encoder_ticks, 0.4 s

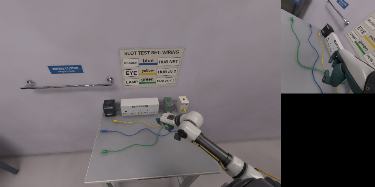R joints -14 47 122 46 -51 -9, 417 -325 103, 21 -1 -98, 85 50 18, 15, tips 17 26 106, 17 68 107, 7 44 74, -10 40 66, -21 39 59. Torso joints 411. Base. Camera 72 -42 706, 73 -28 -62, -37 -93 0
1890,2583,3438,2566,1472,1940,15,17,26,106,17,68,107,7,44,74,-10,40,66,-21,39,59,411,0,0,2048

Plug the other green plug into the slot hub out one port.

1885,2592,3434,2573,1483,1941,15,17,25,106,17,68,107,7,44,74,-10,40,66,-21,39,59,411,32,105,2059
